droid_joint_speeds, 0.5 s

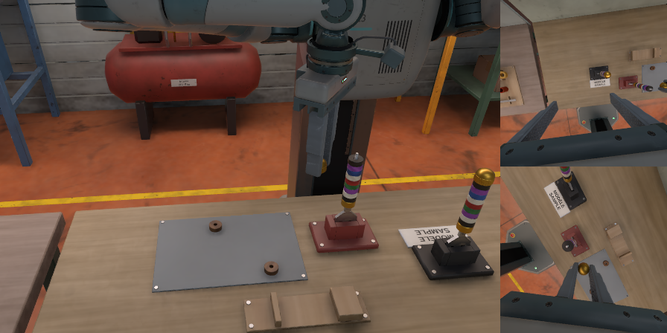R joints 113 49 -97 122 -72 91 -159, 491 -231 940, 1 0 -100, 78 -62 1, 26. L joints 122 28 -89 97 -59 102 -108, 533 111 1103, 0 0 -100, 0 -100 0, 128. Torso joints 550. Camera 1049 -417 1333, -81 10 -57, 13 99 0

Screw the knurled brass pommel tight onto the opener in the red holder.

[0.02, -0.25, 0.09, -0.06, 0.09, -0.01, -0.17, 0.83, 0.00, 0.00, 0.00, 0.00, 0.00, 0.00, 0.00, 0.00, -0.001]
